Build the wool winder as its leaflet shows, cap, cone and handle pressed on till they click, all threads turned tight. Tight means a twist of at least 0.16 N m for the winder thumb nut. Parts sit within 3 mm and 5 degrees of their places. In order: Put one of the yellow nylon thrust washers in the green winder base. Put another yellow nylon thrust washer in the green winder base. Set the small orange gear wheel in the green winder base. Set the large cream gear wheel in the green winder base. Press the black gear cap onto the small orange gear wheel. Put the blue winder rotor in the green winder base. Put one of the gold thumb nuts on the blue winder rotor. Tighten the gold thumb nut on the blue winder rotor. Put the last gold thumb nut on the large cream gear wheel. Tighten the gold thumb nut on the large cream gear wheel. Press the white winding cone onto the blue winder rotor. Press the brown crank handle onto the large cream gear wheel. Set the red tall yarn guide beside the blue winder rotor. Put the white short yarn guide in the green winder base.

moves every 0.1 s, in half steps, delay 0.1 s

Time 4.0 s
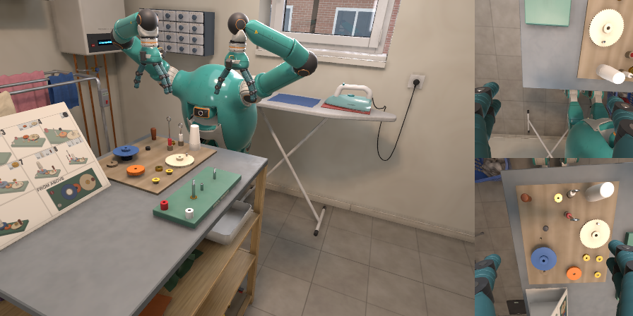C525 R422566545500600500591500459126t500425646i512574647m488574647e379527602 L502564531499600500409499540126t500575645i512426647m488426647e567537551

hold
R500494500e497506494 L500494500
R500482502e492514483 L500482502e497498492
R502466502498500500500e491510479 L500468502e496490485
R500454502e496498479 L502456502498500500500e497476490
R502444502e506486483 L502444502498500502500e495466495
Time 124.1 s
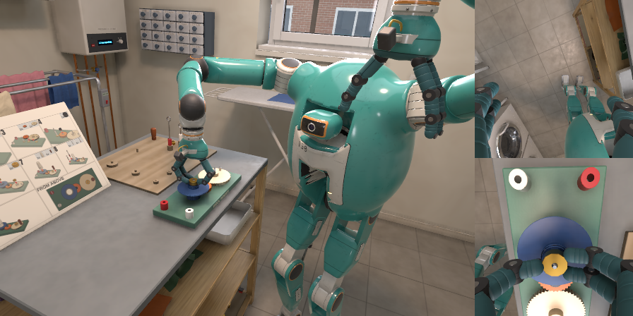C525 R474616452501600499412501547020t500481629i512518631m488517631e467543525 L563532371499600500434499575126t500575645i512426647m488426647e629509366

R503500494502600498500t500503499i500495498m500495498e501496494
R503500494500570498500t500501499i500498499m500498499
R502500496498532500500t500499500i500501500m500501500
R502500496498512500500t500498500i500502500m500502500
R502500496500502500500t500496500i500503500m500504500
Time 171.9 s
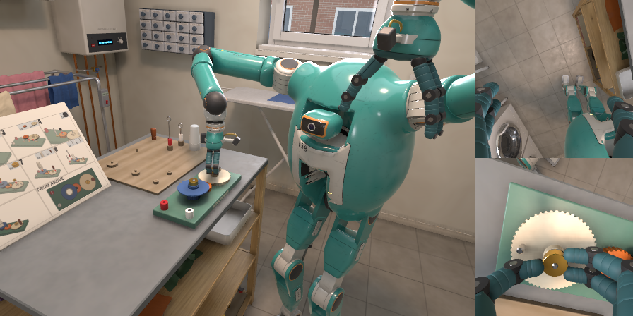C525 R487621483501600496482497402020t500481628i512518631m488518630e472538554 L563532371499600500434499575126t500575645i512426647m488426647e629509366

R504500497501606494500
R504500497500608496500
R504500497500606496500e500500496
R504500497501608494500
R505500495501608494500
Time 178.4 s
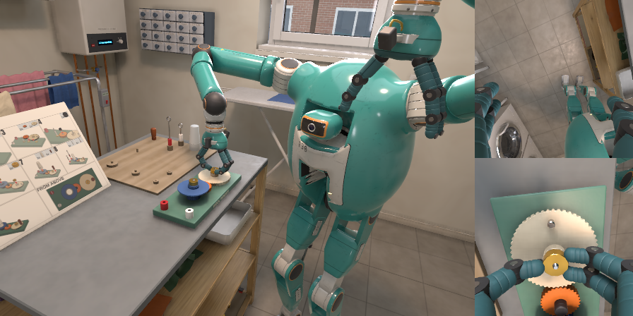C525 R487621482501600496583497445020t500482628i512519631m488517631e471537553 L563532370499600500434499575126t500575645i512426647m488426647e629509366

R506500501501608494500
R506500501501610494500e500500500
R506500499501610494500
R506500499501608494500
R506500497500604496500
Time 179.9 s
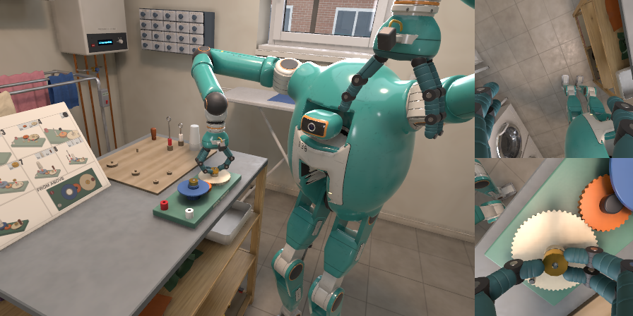C525 R488621483501600496406500466020t500481628i512518631m488517631e472539554 L563532371499600500434499575126t500575645i512426647m488426647e629509366

R505500495500546498500
R505500495500546498500
R505500495499548496500
R505500495499548496500e500496498
R504500497500536498500
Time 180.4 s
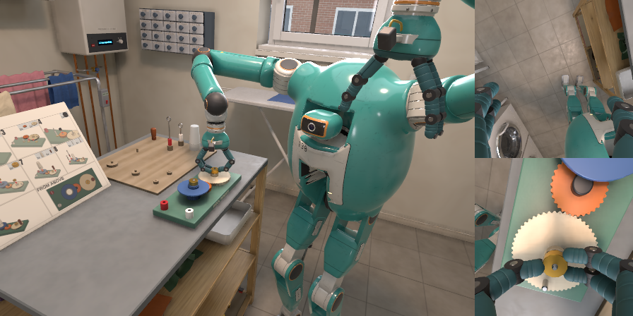C525 R488621483501600496401501511019t500481628i512518631m488518631e471540554 L563532371499600500434499575126t500575645i512426647m488426647e629509366

R504500497500524498500
R500500500500490500500
hold
hold
hold
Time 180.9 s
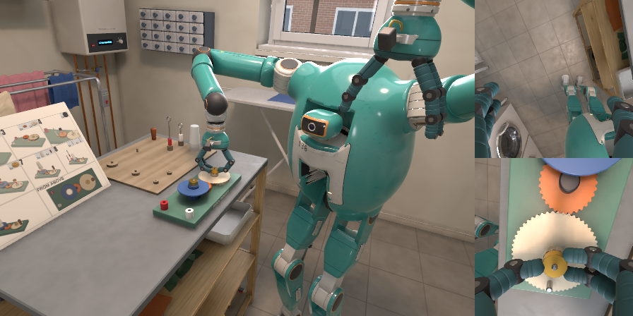C525 R488621482501600496402501521019t500481629i512517631m488518630e471539553 L563532371499600500434499575126t500575645i512426647m488426647e629508366

hold
Rt500507497i500493496m500492497
R502502498t500501500i500499500m500499500
Rt500498500i500502500m500501500
Rt500497500i500503500m500503500
Rt500496500i500504500m500504500
Rt500493501i500508500m500508500
Rt500494500i500507499
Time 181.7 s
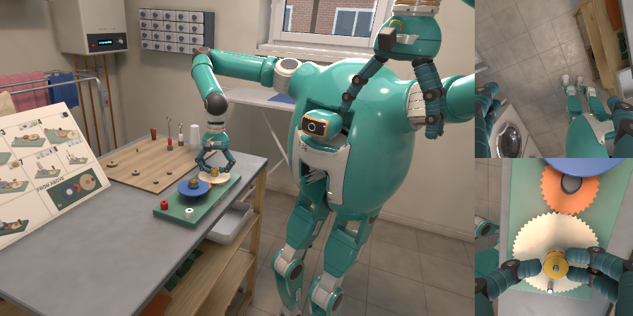C525 R488621482501600496402502520027t500478629i512521631m488521631e471539553 L563532370499600500434499575126t500575645i512426647m488426647e629508366

Rt500496500i500504499m500504500
hold
hold
R498494500
R500486500
R500476500
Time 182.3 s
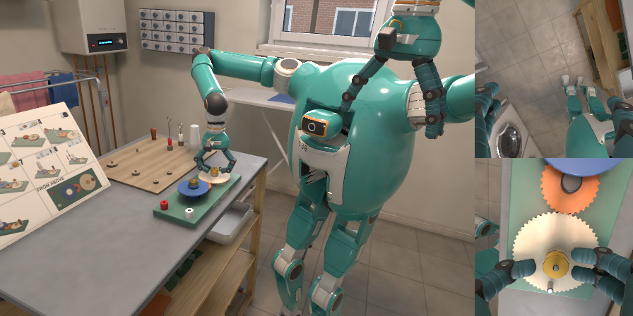C525 R488621482501600496402502520037t500472629i512526631m488526631e471539553 L563532370499600500434499575126t500575645i512426647m488426647e629508366

R500466502t500497500i500504500m500504500
R498454504500498500500t500496500i500505500
R495448511500496500500m500504500
R488440533500488500500
R479438556502480500500
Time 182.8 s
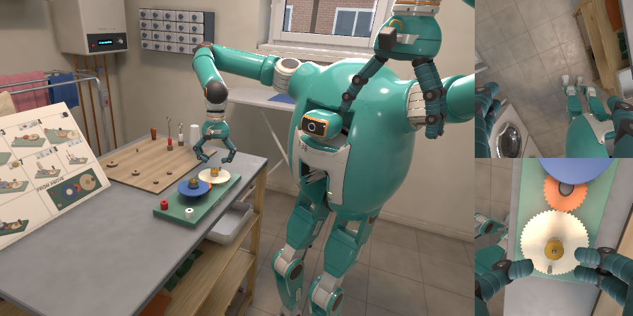C525 R487611483501600496402502519044t500469629i512530631m488530631e473534557 L563532370499600500434499575126t500575645i512426647m488426647e629508366

R471452575502474500500
R467472589502472502500
R464486594502470502500
R464494594502468500500
R464500594502466500500
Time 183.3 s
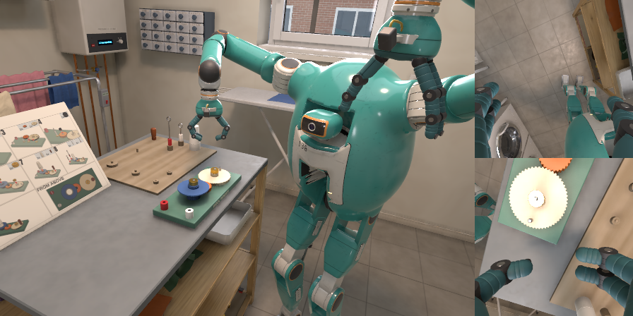C525 R480600504500600497400500495046t500469629i512531631m488531631e488524578 L563532371499600500434499575126t500575645i512426647m488426647e629508366

R462500594502466502500
R462500596502468502500
R464502594502468500500e558484535
R464500594504468500500e553490531
R462500592504468502500
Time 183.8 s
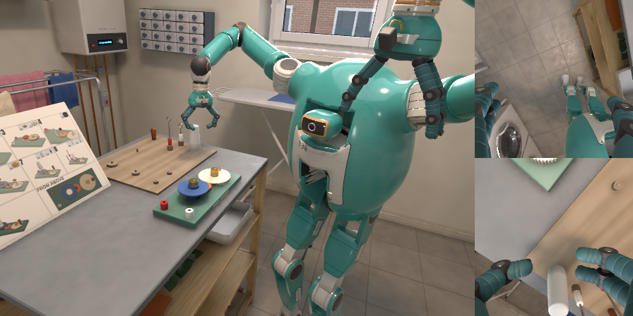C525 R470600530501600498406500465046t500469629i512531631m488531631e506517592 L563532370499600500434499575126t500575645i512426647m488426647e629508366

R467500587502470502500
R471500575502474500500
R479500554502480500500
R488500533502488500500
R494500513
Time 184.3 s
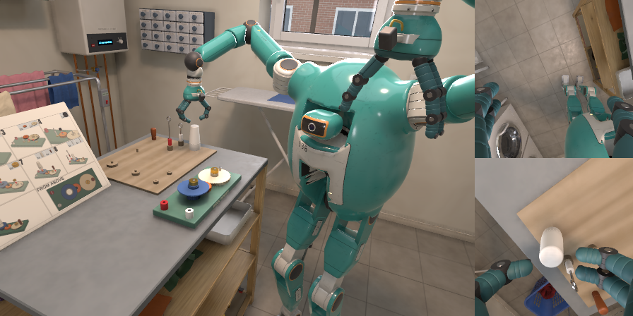C525 R462600552500600499418500443046t500468629i512531631m488531631e516515596 L563532371499600500434499575126t500575645i512426647m488426647e629509366

hold
hold
R500508500
R502518498
R504534497
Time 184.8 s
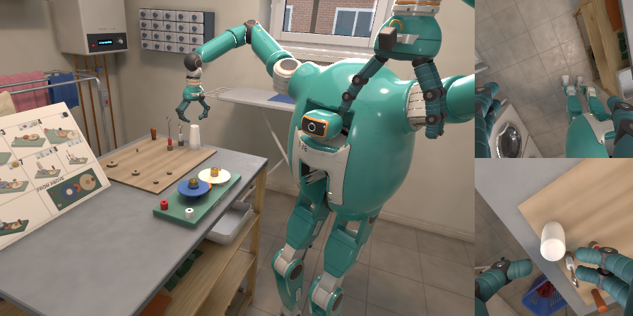C525 R462601553500600500419500442046t500468629i512531631m488531631e516514596 L563532370499600500434499575126t500575645i512426647m488426647e629509366

R504544497
R502548498
R502546500
R500536500
R500522500
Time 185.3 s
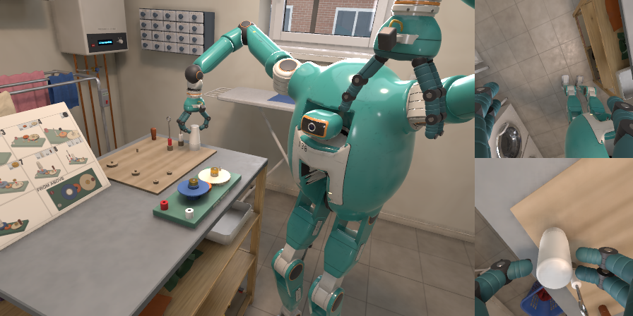C525 R462612553500600500419500442046t500468629i512531631m488531631e512516594 L563532370499600500434499575126t500575645i512426647m488426647e629509366

hold
R500502500
Rt500507501i500496500m500496500
Ri500489500m500489500
Rt500506500
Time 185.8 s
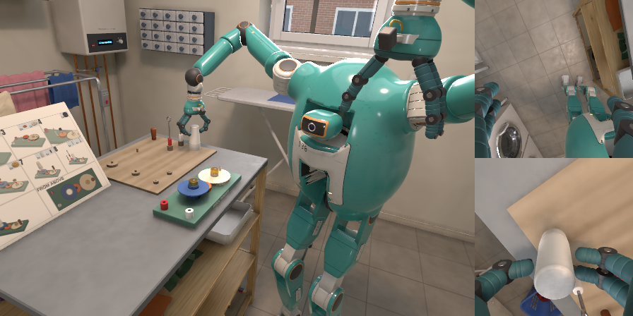C525 R462614553500600500419500442041t500472630i512529631m488529631e510516594 L563532370499600500434499575126t500575645i512426647m488426647e629509366

Rt500503500i500495500m500495500
Rt500501499i500499499m500499499
Rt500507496i500494497m500494497
Rt500513492i500489494m500489494
Rt500515492i500487494m500488494
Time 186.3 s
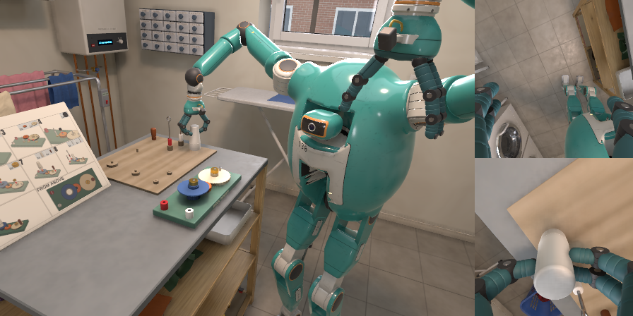C525 R462614553500600500419500442032t500474629i512524631m488523631e510516594 L563532370499600500434499575126t500575645i512426647m488426647e629509366

Rt500516493i500485494m500486494
hold
Rt500516492
hold
hold
R500490500
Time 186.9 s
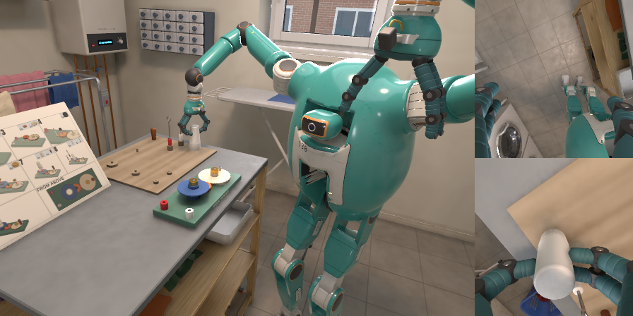C525 R462614553500600500419500442032t500475630i512524631m488523631e510516594 L563532370499600500434499575126t500575645i512426647m488426647e629509366

R500478500t500515493i500486494m500487494
R500464498
R501450492e519500510
R503430476500506500500i500487494
R505416456500512500500
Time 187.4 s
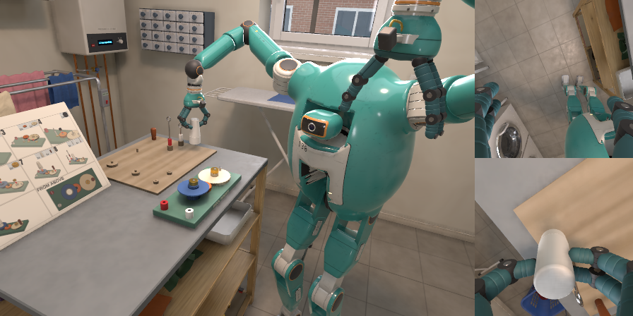C525 R462605551500600500418500442032t500475630i512523631m488523631e514515595 L563532371499600500434499575126t500575645i512426647m488426647e629509366

R510426433500518500500t500514493
R511442411500522500500
R512460399500524498500
R513474395500526498500
R515488391498528500500
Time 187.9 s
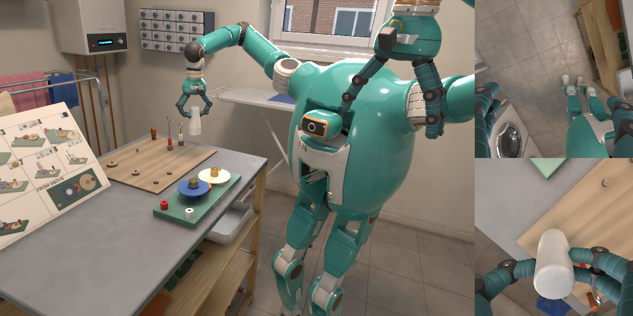C525 R465589530500600501409500458032t500475630i512523631m488523631e507516592 L563532370499600500434500575126t500575645i512426647m488426647e629509366

R516494389498528500500
R514498389500528500500
R514498389500528500500
R516500387498528500500e428524411
R516500389498528500500e439516406
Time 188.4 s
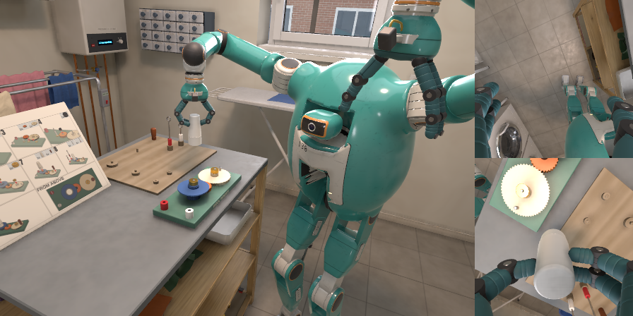C525 R469587499500600500401500483032t500475630i512523631m488523631e485524574 L563532370499600500434500575126t500575645i512426647m488426647e629509366

R516500389498528500500
R514500389500528500500
R513500391500528500500
R516500389498528500500
R515506397498526500500
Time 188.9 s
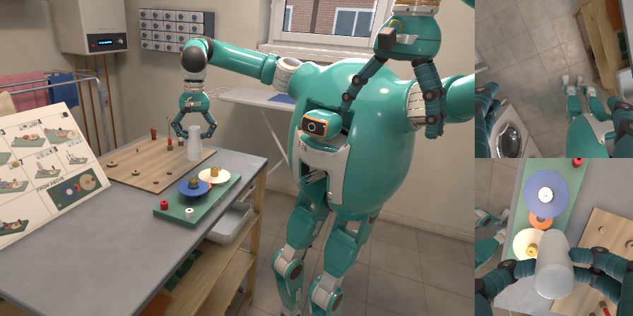C525 R472587469500600500400500510032t500475630i512523631m488523631e471529546 L563532370499600500434500575126t500575645i512426647m488426647e629508366

R513510413500522500500
R507516440500514500500
R504518468498508502500
R501512488
hold
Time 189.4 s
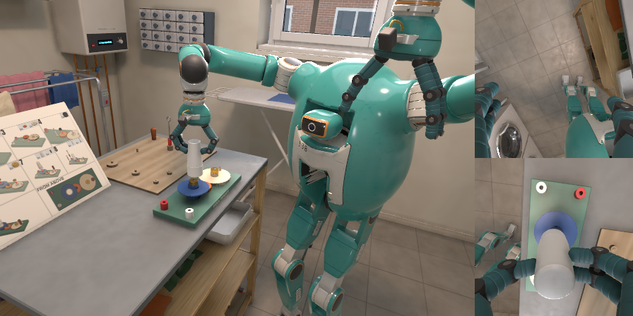C525 R474591452500600500403500525032t500475630i512523631m488523631e468532526 L563532370499600500434499575126t500575645i512426647m488426647e629508366

hold
hold
R498502500
R498508502
R498510502
R496510501500500502500
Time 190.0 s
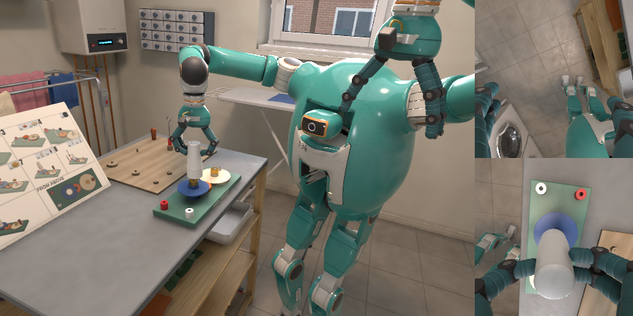C525 R474592452500600500403500524032t500475630i512523631m488523631e468533526 L563532370499600500434499575126t500575645i512426647m488426647e629508366

R496510501
R498512502
R500512500
R500512500
R498510500
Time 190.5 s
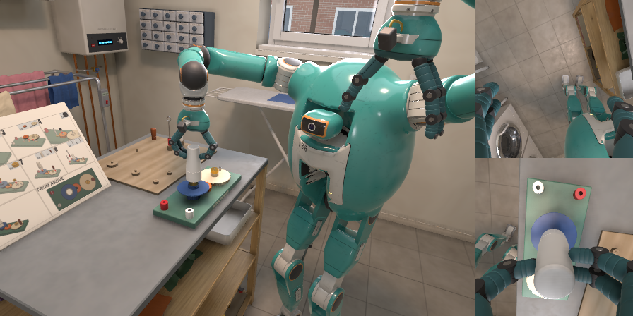C525 R473595452499600500403499524032t500475630i512523631m488523631e468534526 L563532370499600500434499575126t500575645i512426647m488426647e629508366

R498510500
R500510500
R500512500
R500512500
R500512500
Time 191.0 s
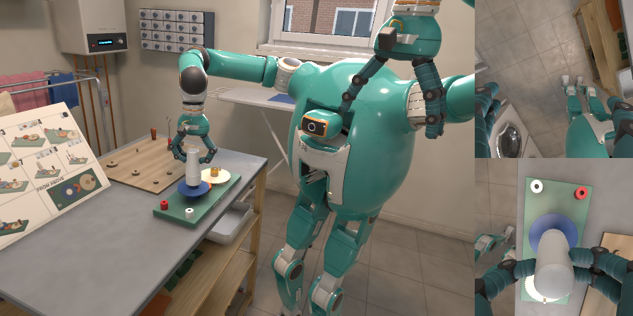C525 R473598452499600500403499524032t500475630i512523631m488523631e468536526 L563532370499600500434499575126t500575645i512426647m488426647e629508366

R500510500
R500510500
R500510500
R500512500
R500512500
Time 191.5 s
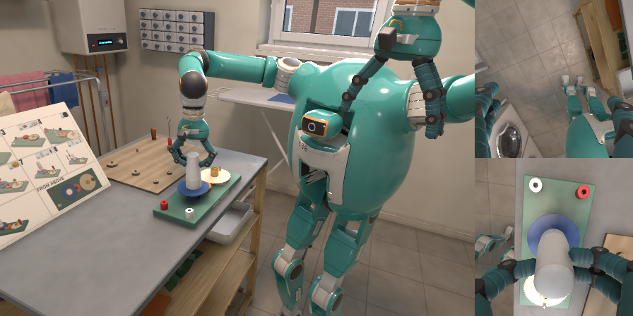C525 R473601452499600500403499524032t500475630i512523631m488523631e468538526 L563532370499600500434499575126t500575645i512426647m488426647e629508366

R500512500
R500516500
R500522500
R502524502t500516492i500486494m500486494
R502522502
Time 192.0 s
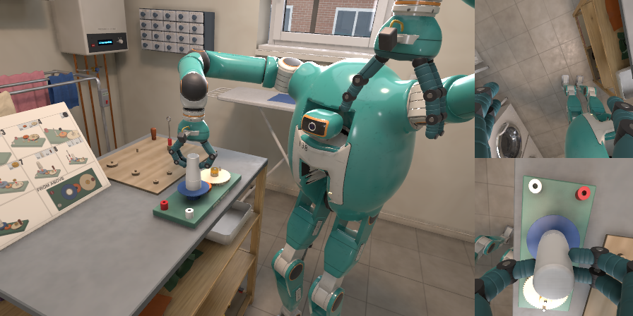C525 R473602452498600499403499524032t500474629i512523630m488523630e468538526 L563532371499600500434499576126t500575645i512426647m488426647e629508366

hold
hold
R500508502
R500496502
R500494500
R502494500
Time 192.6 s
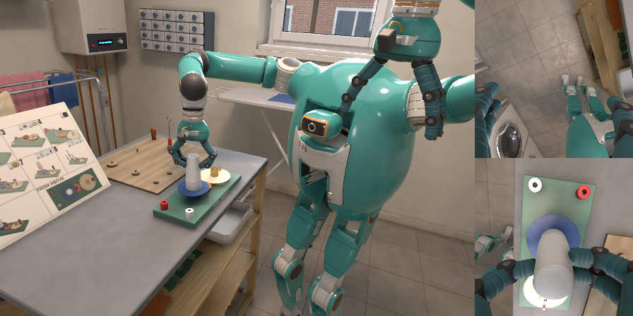C525 R473602452499600500403499524032t500474629i512523631m488523630e467538526 L563532370499600500434499575126t500575645i512426647m488426647e629509366

hold
hold
Rt500513494i500490496m500490496
Rt500507501i500495502m500495502
Rt500493513i500512514m500512514
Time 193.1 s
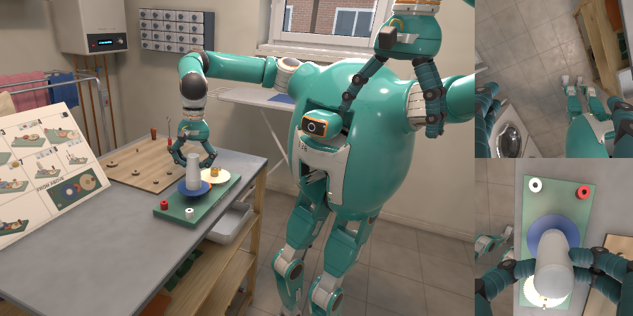C525 R473601452499600500403499524032t500475630i512523631m488523631e468538526 L563532370499600500434499575126t500575645i512426647m488426647e629508366

Rt500465518i500536517m500537517
Rt500456513i500546511m500547511
Rt500464503i500533502m500534502
hold
Rt500490497i500508498m500508498
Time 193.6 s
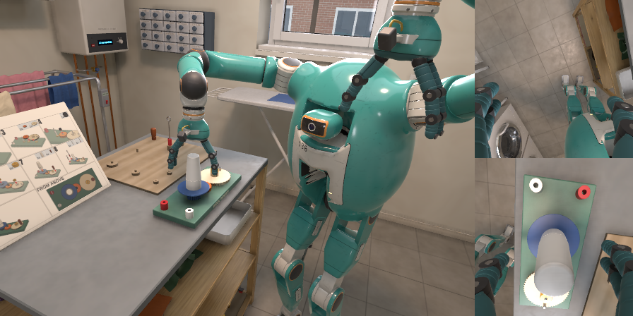C525 R473601452499600500403499524119t500432647i512568648m488568648e468538526 L563532370499600500434499575126t500575645i512426647m488426647e629508366

Rt500495499
hold
Rt500499500
R500498500
R500484500
R500466500
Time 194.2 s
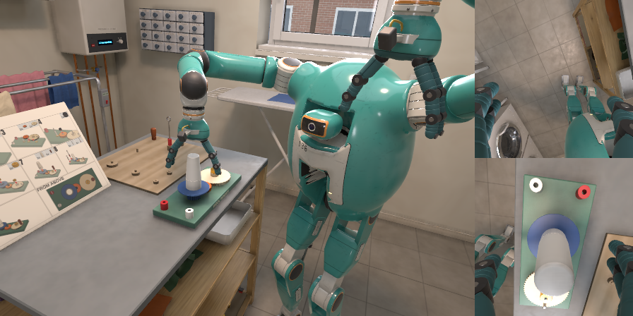C525 R473601452499600500403499524126t500425646i512574646m488574646e468538526 L563532370499600500434499575126t500575645i512426647m488426647e629508366

R500444500
R497428506t500504500i500495500m500495500
R482440534t500512500i500487500m500487500
R468464567t500512500i500488500m500488500
R457484587t500510500i500489500m500489500
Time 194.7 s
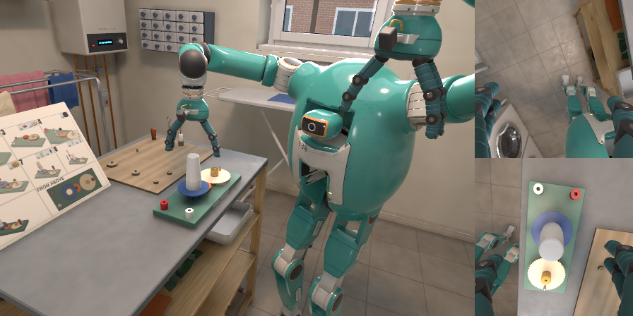C525 R472587455499600499403499524121t500430646i512568647m488568647e468532529 L563532370499600500434499575126t500575645i512426647m488426647e629508366

R452496593t500507500i500489500m500489500e515486589
R452502593t500505500i500488500m500488500
R452500593t500505500i500489500m500489500
R452502593t500507500i500488500m500488500
R452500593t500508499i500488500m500488500
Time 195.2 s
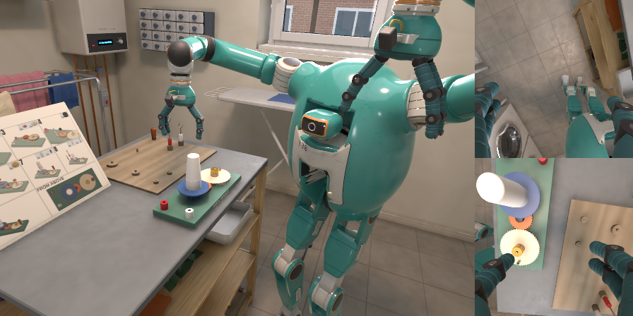C525 R460585480499600499403499524090t500443646i512549647m488550647e473528553 L563532370499600500434499575126t500575645i512426647m488426647e629508366

R452500593t500509499i500488500m500488500
R454500593t500509500i500488500m500488500
R452500593t500509500i500488500m500488500
R452500595t500509500i500495500m500495500
R452500593t500511500i500495500m500495500
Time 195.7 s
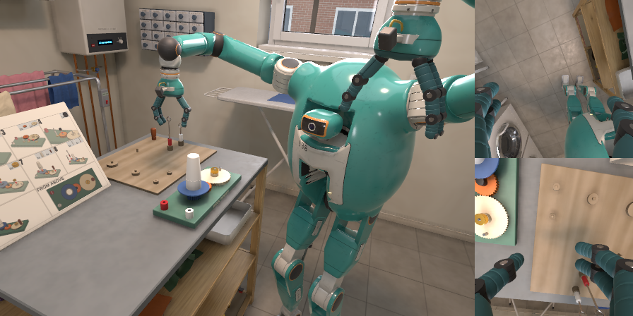C525 R447585505499600499403499524059t500456646i512532647m488532647e483526571 L563532370499600500434499575126t500575645i512426647m488426647e629508366

R452500595t500512500i500497500m500497500
R452500595t500501500i500498500m500498500
R452500593t500506499i500493499m500492499
R452500593t500504500i500499500m500499500
R452502593
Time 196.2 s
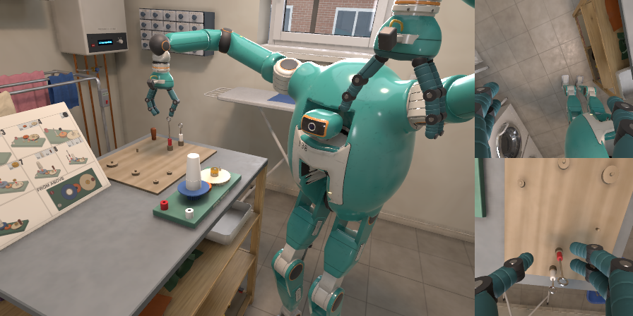C525 R434584531499600499403500524043t500466645i512526647m488526647e491523581 L563532370499600500434499575126t500575645i512426647m488426647e629508366

R452506593t500503499i500499499m500499499
R455508591t500502500i500501500m500501500
R455518591
R455530587
R458546579
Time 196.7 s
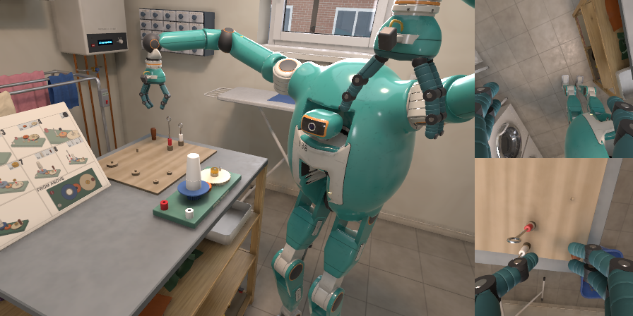C525 R422586557499600499403500525036t500472645i512525646m488525646e492523582 L563532370499600500434499575126t500575645i512426647m488426647e629508366

R463562570502500500500
R476572549
R484574530e484520486
R492556513
R498534504
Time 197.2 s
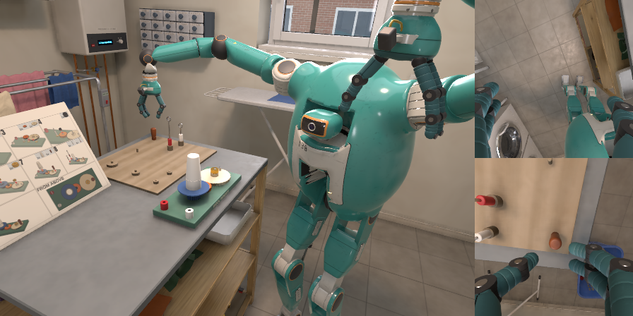C525 R414603573500600500403500524037t500473645i512526647m488526647e487530579 L563532371499600500434499575126t500575645i512426647m488426647e629508366

R502518502
hold
hold
hold
R500510500t500501500
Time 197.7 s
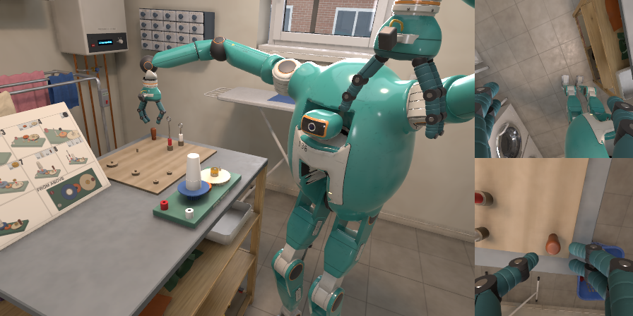C525 R413608574500600500403500524037t500473645i512526647m488526647e486531578 L563532370499600500434499575126t500575645i512426647m488426647e629508366

R502522500m500499500
R504538502t500504499i500497499m500497499
R504548502t500501500i500499500m500499500
R502540500
R500526498
